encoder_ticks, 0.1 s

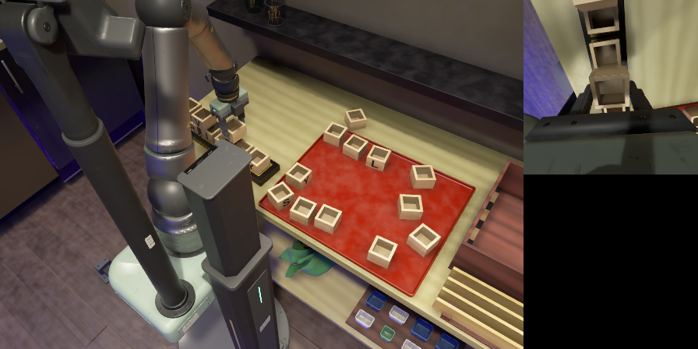R joints 66 19 0 129 0 32 -59, 193 -349 912, 0 0 -100, -13 -99 0, 56. Torso joints 526. Base. Camera -509 296 1795, 44 -47 -76, -78 -62 -7
2798,2267,2043,3518,2048,2408,1381,56,526,0,0,2048

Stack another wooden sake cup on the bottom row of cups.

2790,2275,2049,3518,2041,2399,1373,46,526,0,0,2048
